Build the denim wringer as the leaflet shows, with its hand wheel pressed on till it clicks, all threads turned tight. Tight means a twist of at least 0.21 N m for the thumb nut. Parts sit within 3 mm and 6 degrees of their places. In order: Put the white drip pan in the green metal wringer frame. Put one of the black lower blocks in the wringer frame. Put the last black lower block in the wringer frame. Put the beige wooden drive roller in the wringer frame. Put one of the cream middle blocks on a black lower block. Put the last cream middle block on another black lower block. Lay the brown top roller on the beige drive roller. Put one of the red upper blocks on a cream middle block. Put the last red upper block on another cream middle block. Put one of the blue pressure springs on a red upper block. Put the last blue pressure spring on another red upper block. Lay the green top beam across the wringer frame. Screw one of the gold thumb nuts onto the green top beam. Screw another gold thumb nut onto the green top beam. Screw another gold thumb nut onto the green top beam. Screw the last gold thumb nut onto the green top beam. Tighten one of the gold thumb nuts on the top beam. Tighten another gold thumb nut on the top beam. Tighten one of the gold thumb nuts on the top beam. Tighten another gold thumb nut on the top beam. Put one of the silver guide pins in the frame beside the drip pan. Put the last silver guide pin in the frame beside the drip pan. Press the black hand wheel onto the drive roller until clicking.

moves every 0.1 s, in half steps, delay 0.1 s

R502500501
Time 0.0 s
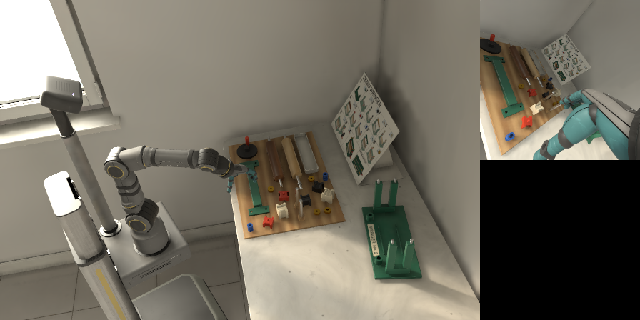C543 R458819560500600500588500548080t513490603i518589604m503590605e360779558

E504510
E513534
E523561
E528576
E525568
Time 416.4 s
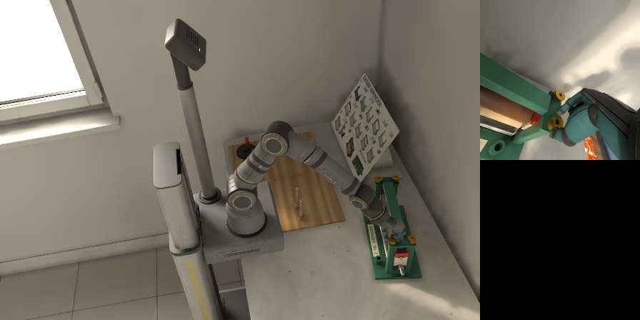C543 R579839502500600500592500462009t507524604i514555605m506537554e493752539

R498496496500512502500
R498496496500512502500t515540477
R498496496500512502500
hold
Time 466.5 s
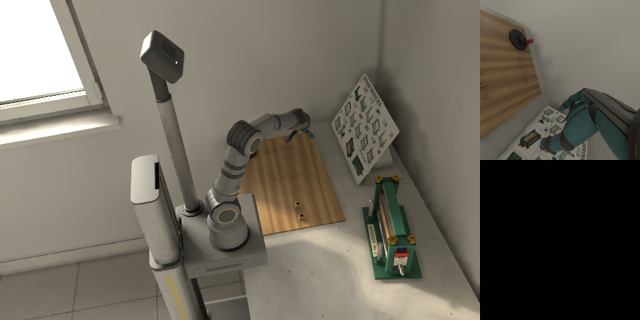C543 R523821630548586516472498596036t512506605i512572605m505536562e468748539

R400508631504474486500
R397516625506472486500
R391526619506472486500
R385536611508468486500
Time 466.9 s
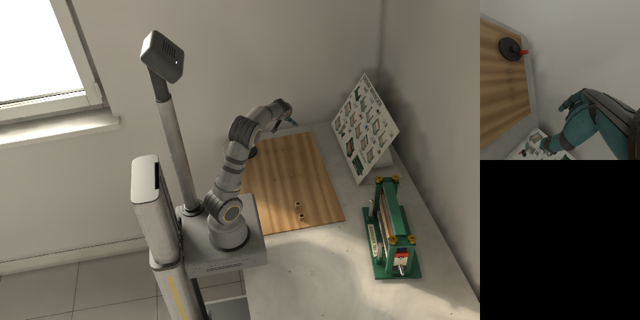C543 R508823651552582525459498591036t512506605i512572605m505536562e469751549

R381546603508466484500
R377558591510462484500
R374570577512460482500
R372584557514456482500
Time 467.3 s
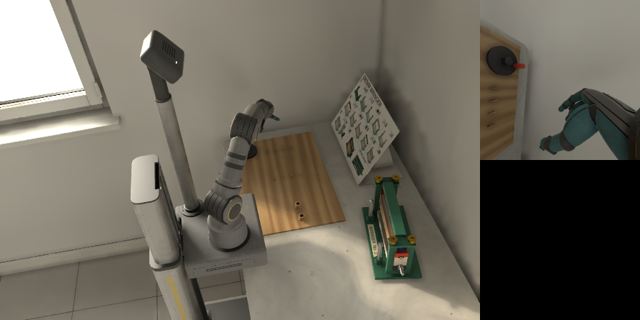C543 R489830669552576538442499582036t512506605i512572605m505536562e468757560

R373594539517452480500
R379602519519448481500
R392608503523444481500e593612525
R414608496524444485500
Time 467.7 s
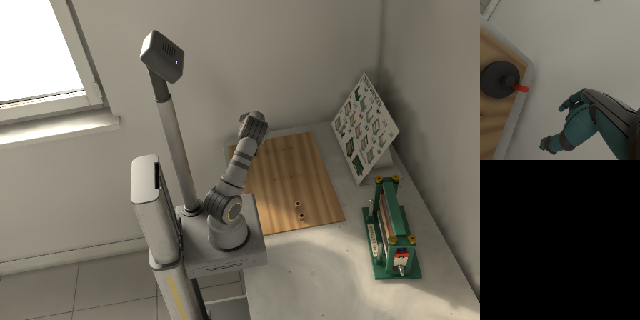C543 R468846676548566558423500564036t512506605i512572605m505536562e474767568

R440604494522450489500
R468592495520462491500
R486580498514474494500
R496560496508484496500
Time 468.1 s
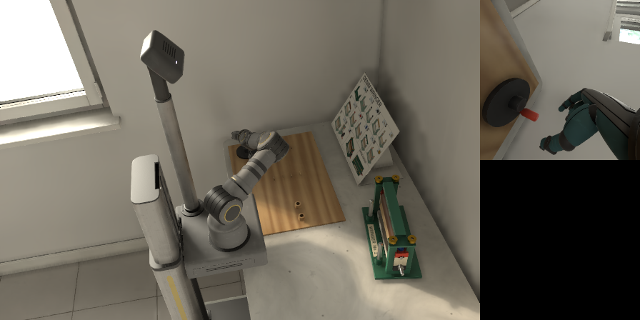C543 R458862676535556576409501541036t512506605i512572605m505536562e489788570

R500536498
R500516498502496500500
R500504498
hold
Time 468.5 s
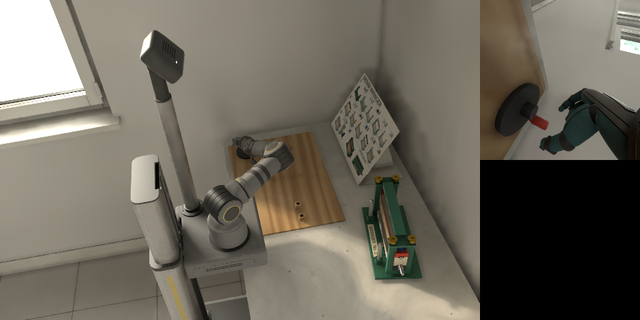C543 R458868676531553579407500537036t512506605i512572605m505536562e493799569

hold
R502516498t500503500i500497500
R502532498t500505500i500495500
R502546498
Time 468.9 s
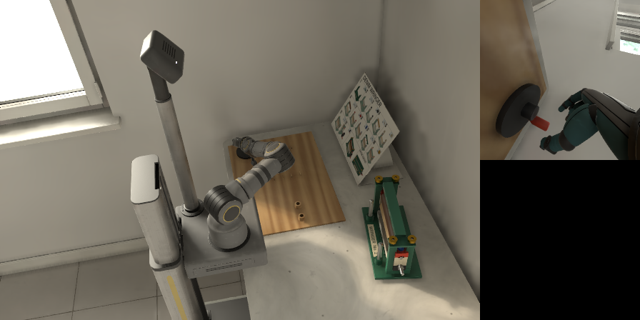C543 R458869676531553579407500536035t512506605i512572605m505536562e494801569

R502546498t500504500i500495500
R502540498t500504500i500496500
R500534498
R500528498t500503500i500495500
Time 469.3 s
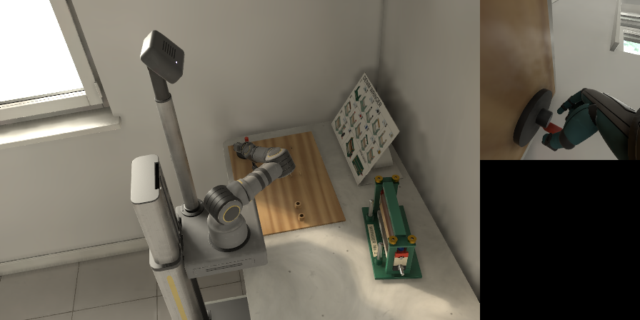C543 R458877676531553579407500536026t513512605i512565605m505536562e494807569

R500526498t501513498i502485498m500500498
R500518498t500502500i500497500m500500501
Rt500498500i500504500
Ri499509501
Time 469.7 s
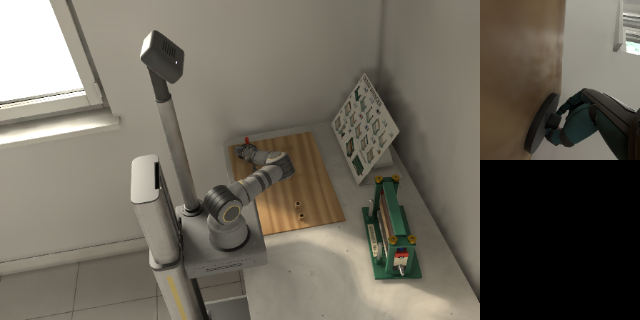C543 R458881676531553579407500536016t513519604i513558605m505536561e494812569

Ri500505500
Rt500499500
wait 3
R502496498500498500500
hold
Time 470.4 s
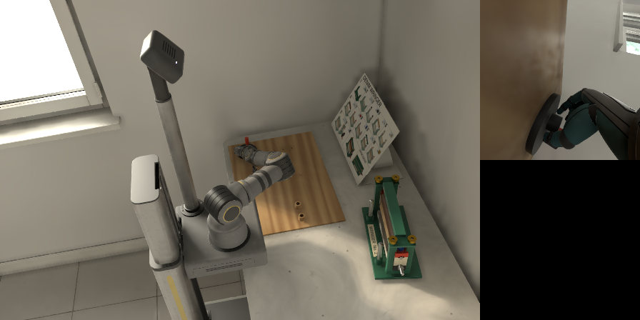C543 R458881676531553579407500536024t513514604i513565605m505536563e494812569

hold
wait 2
Rt500505500i499495500
hold
Rt500505500i500495500
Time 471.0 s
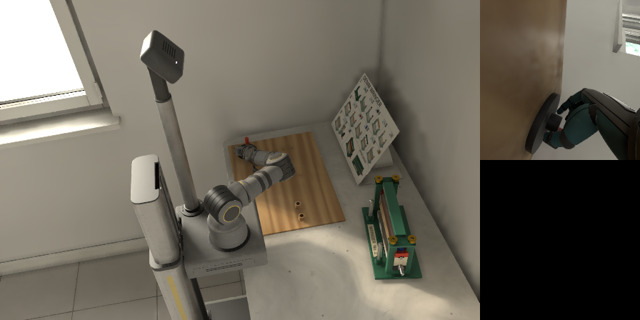C543 R458881676530553579407500536022t513515604i513564605m505536563e494812569

Rt500504500i500495500
Rt500504500i500495500
Rt500504500i500495500
Rt500504500i500495500
